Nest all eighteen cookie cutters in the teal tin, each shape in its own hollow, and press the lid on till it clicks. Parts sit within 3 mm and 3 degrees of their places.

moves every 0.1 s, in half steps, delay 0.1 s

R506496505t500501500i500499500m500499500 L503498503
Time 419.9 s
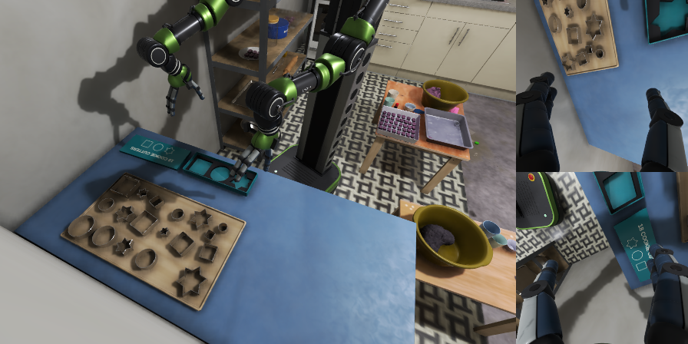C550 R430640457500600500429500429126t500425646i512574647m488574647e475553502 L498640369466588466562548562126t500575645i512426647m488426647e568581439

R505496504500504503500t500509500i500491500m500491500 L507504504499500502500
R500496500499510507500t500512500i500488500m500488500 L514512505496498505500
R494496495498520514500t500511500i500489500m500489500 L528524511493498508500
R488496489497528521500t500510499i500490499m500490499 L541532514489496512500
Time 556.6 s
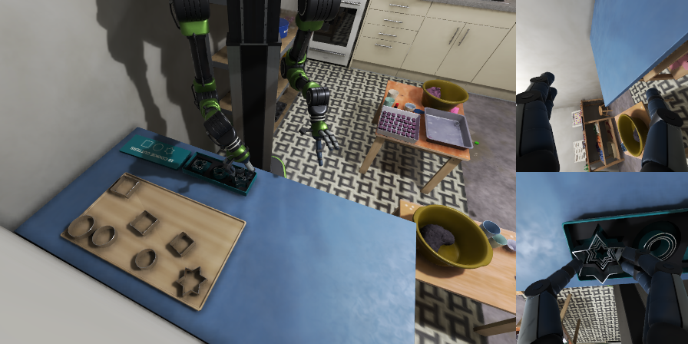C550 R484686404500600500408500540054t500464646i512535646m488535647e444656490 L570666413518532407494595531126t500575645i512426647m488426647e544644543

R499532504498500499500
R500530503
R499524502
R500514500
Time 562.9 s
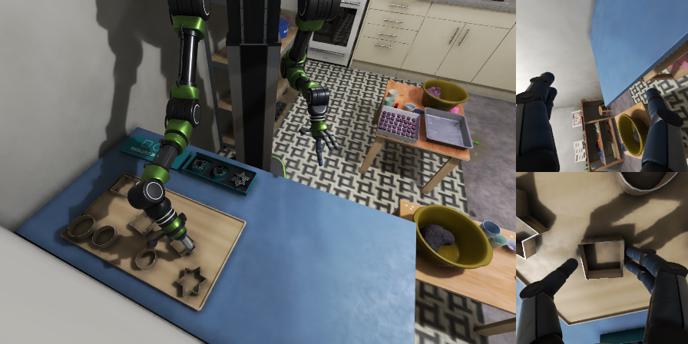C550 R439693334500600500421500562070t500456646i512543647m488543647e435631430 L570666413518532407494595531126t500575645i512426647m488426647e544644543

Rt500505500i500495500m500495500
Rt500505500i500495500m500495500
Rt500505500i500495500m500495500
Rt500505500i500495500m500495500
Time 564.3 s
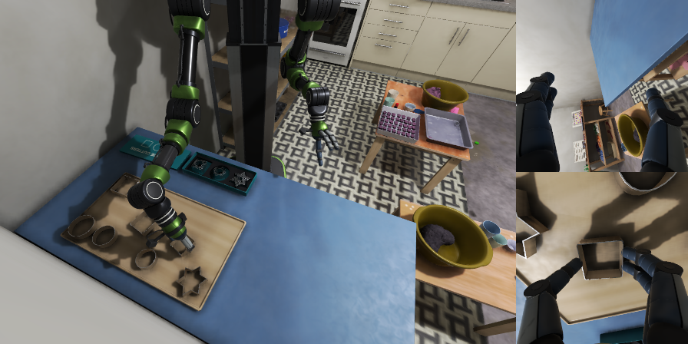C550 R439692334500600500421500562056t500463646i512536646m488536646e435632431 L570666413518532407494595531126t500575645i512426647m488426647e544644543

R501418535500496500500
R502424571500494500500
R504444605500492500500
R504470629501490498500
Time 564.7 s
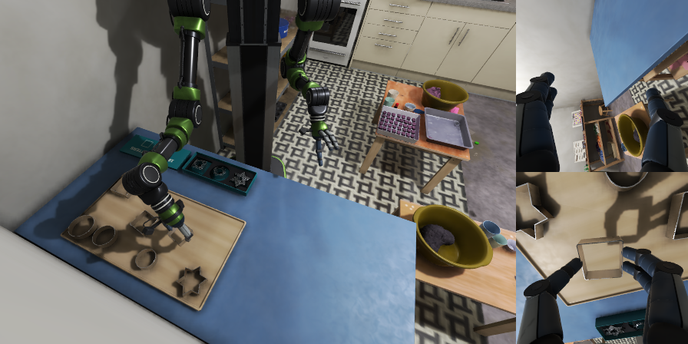C550 R439680343500600499420500559056t500463646i512536646m488536646e436638438 L570666413518532407494595531126t500575645i512426647m488426647e544644543

R505486640501488498500
R502496643503488500500
R504500644503488500500
R504502644503488500500
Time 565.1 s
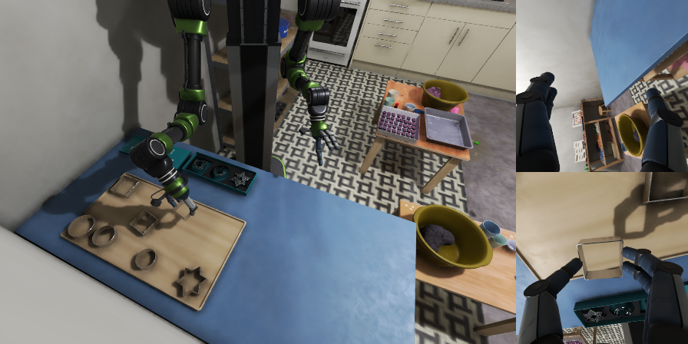C550 R439678362500600499416501555056t500463646i512536646m488536646e437646452 L570666413518532407494595531126t500575645i512426647m488426647e544644543

R505502643502488501500
R504502644502488501500
R504500644501488498500
R504500644501488498500
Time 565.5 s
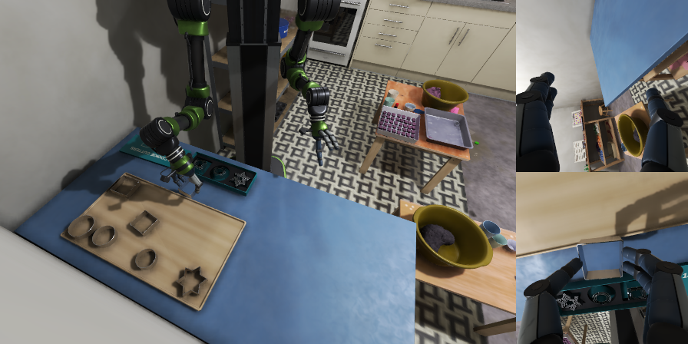C550 R439678388500600499412501548056t500463646i512536646m488536646e439654476 L570666413518532407494595531126t500575645i512426647m488426647e544644543

R504502644503488500500
R505504643503488500500
R505510640503488500500
R504522620
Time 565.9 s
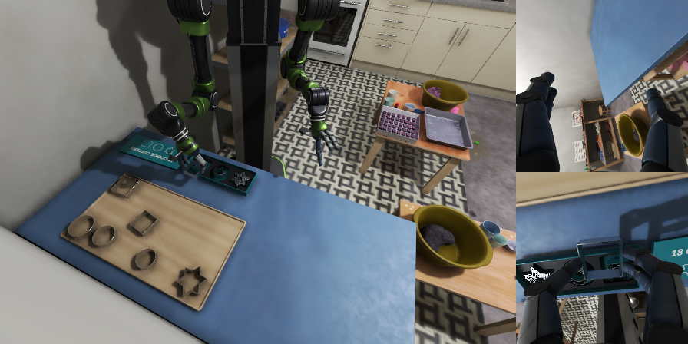C550 R439678409500600499410500543056t500463646i512536646m488536646e442656491 L570666413518532407494595531126t500575645i512426647m488426647e544644543

R503534593500494500500
R502534558
R501528530
R501516511
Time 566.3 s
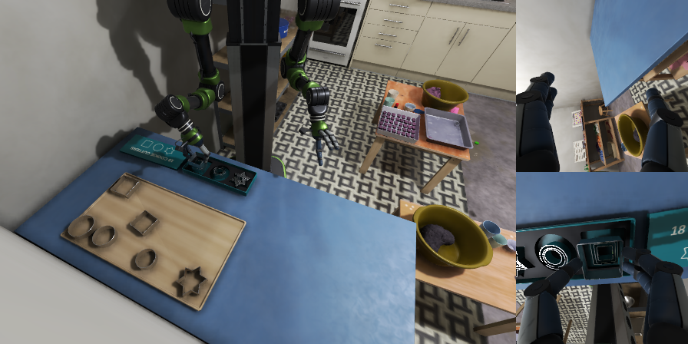C550 R439683423500600499408501540056t500463646i512536646m488536646e447655508 L570666413518532407494595531126t500575645i512426647m488426647e544644543

R500508503503500500500
hold
hold
hold
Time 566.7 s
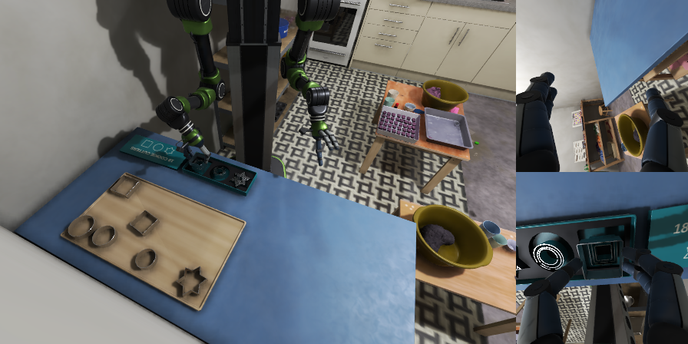C550 R439685424500600500408500540056t500463646i512536646m488536646e448655509 L570666413518532407494595531126t500575645i512426647m488426647e544644543

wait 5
R500500500
hold
hold
R497508503
R496516505
R496524505
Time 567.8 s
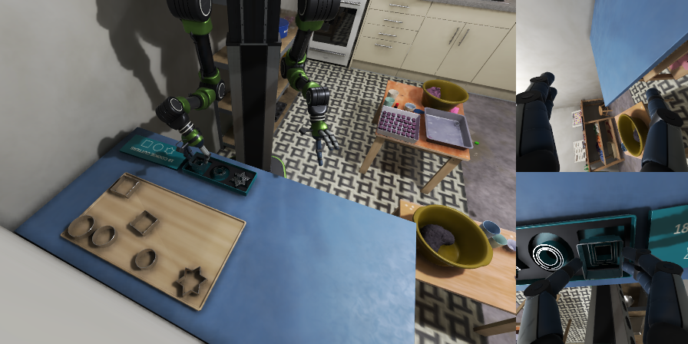C550 R439685424500600500408500540056t500463646i512536646m488536646e448655509 L570666413518532407494595531126t500575645i512426647m488426647e544644543

R499528504
R500530503
R500530503
R500522500
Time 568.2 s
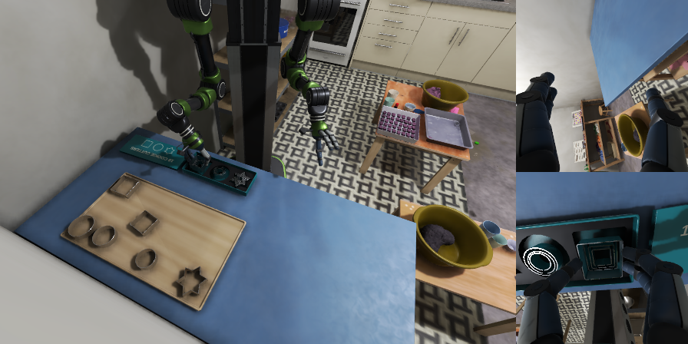C550 R439690424500600500408500540056t500463646i512536646m488536646e448654510 L570666413518532407494595531126t500575645i512426647m488426647e544644543

R500514500
R500506500497500500500
hold
hold
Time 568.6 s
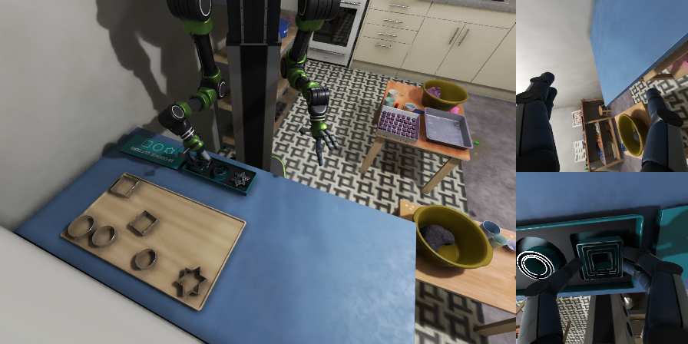C550 R439692424500600500408501540056t500463646i512536646m488536646e449654512 L570666413518532407494595531126t500575645i512426647m488426647e544644543

hold
Rt500506499i500496500m500496500
Rt500502500i500499500m500499500
Rt500499500i500501500m500501500
Rt500497500i500502500m500502500
Ri500502500m500502500
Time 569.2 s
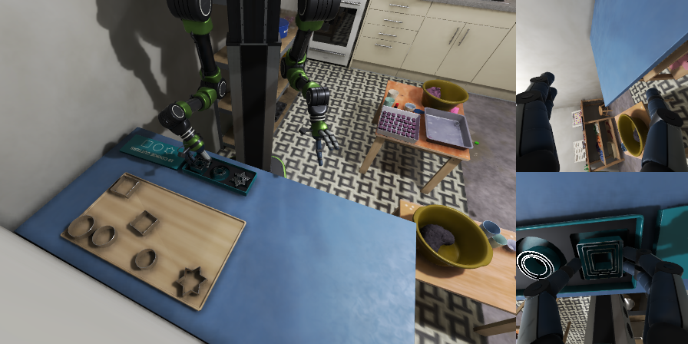C550 R439692424500600499408501540059t500461646i512537647m488537647e449654512 L570666413518532407494595531126t500575645i512426647m488426647e544644543

Ri500502500m500502500
Ri500502500m500502500
hold
R499496502i500503500m500503500
R499484502
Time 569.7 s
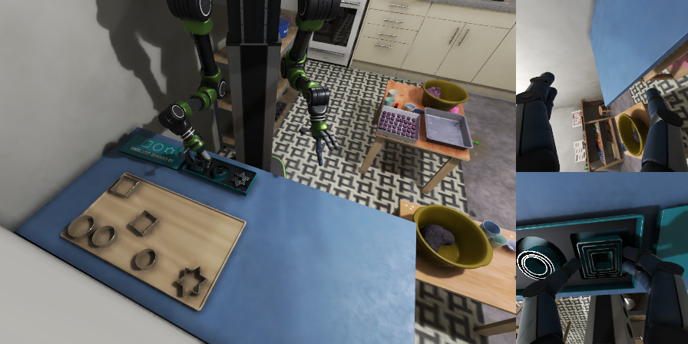C550 R439692424500600499408501540060t500460645i512537647m488537647e449654512 L570666413518532407494595531126t500575645i512426647m488426647e544644543

R498466496
R494442476500506500500
R485428450500514500500i500500499m500500499
R478436416500520500500i500499500m500499500
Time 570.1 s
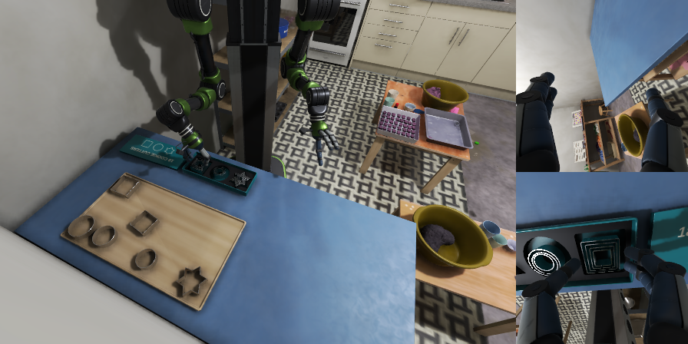C550 R438686423500600499409501541063t500460645i512540647m488540647e448655510 L570666413518532407494595531126t500575645i512426647m488426647e544644543

R469456387500526500500
R465478371500528500500
R461490365500528500500
R461496362500528500500
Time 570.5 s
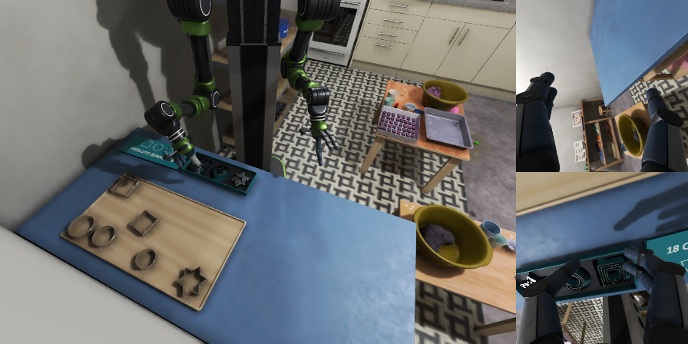C550 R434680405500600500416500554062t500460645i512539646m488539647e443656493 L570666413518532407494595531126t500575645i512426647m488426647e544644543

R461498362500528500500
R461498362500530500500
R463498364499530502500
R463498364497530500500
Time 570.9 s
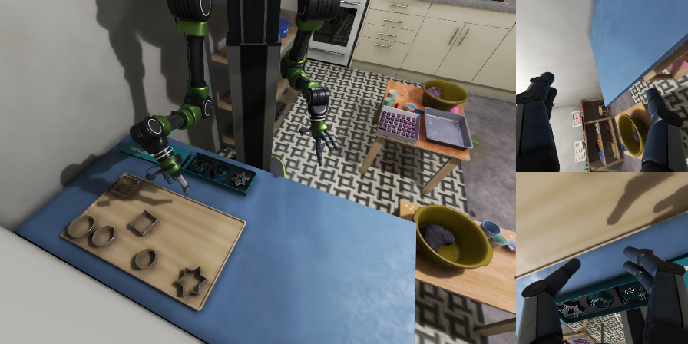C550 R428680382501600501426500567062t500460645i512539647m488539647e437654473 L570666413518532407494595531126t500575645i512426647m488426647e544644543

R461498365497528500500
R460496364497528500500
R460496364499528502500
R461498362499530502500
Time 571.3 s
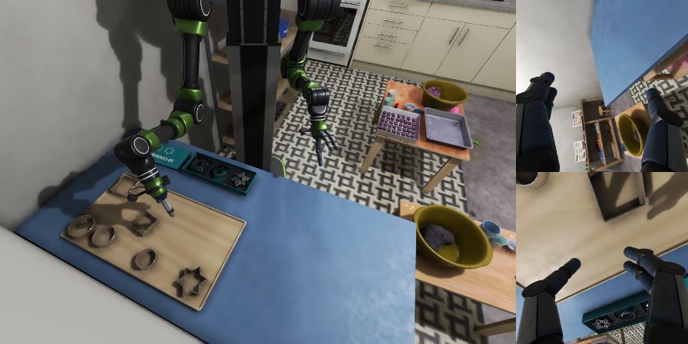C550 R422679359501600501437500578062t500460645i512539647m488539647e432647455 L570666413518532407494595531126t500575645i512426647m488426647e544644543

R463498364497530503500
R463500364496530502500
R463506369496528502500
R467520386497522500500
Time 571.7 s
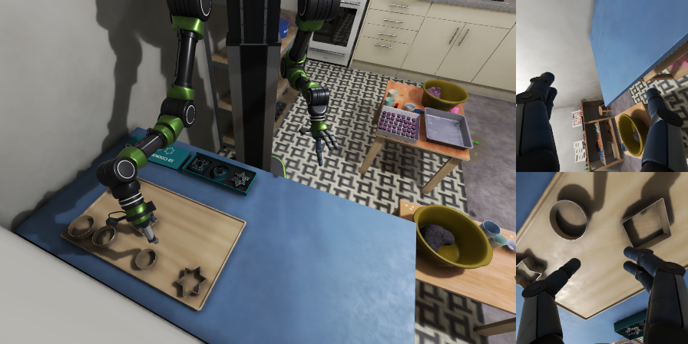C550 R416680336501600501451500587062t500460645i512539647m488539647e429635436 L570666413518532407494595531126t500575645i512426647m488426647e544644543

R474532408499514502500
R484532443
R493526472
R497516492496502502500
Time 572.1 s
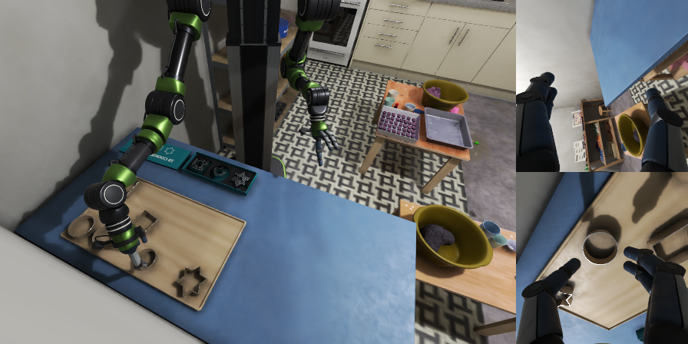C550 R413684321501600501459499591062t500460645i512539647m488539647e425619421 L570666413518532407494595531126t500575645i512426647m488426647e544644543

hold
hold
R500500503
hold
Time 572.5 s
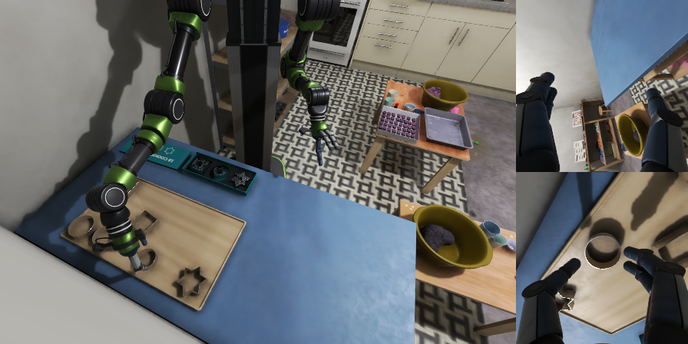C550 R412686320500600500459500591062t500460645i512539647m488539647e425618420 L570666413518532407494595531126t500575645i512426647m488426647e544644543

hold
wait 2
R502496504
hold
R502496504
